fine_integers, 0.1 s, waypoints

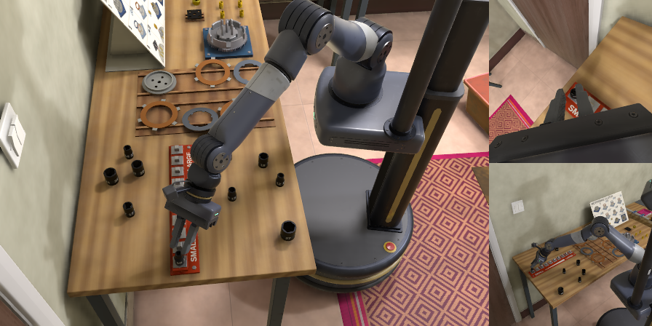R 476 610 85, 25 59 -77, 92 -40 -1, 20. Base. Camera 280 1109 1045, 7 -61 -79, -99 -12 1
47623,61024,8512,-22129,-14486,-7889,2026,0,0,0

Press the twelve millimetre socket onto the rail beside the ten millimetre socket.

46291,59453,9064,-22407,-14382,-7930,2026,74,29,2
